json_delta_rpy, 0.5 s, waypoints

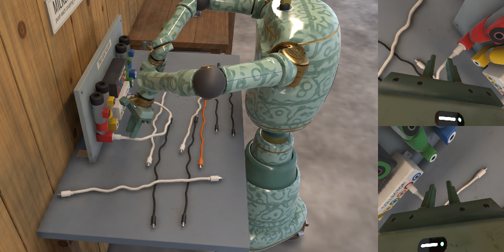R 578 -59 122, 36 -23 -90, -55 -84 -1, 27. L 581 293 121, 36 22 -91, 54 -84 0, 27. Base. Camera 311 1288 983, 5 -77 -64, -100 -7 1

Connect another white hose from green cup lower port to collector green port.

{"right": {"position": {"x": -37.1, "y": -68.3, "z": 1.2}, "rotation": {"roll": -0.4, "pitch": 0.0, "yaw": -31.8}}, "left": {"position": {"x": -35.4, "y": 17.8, "z": 1.5}, "rotation": {"roll": 0.3, "pitch": 0.4, "yaw": 31.7}}, "base": {"forward": 0.1, "left": 0.0, "turn_left": 0.0}}
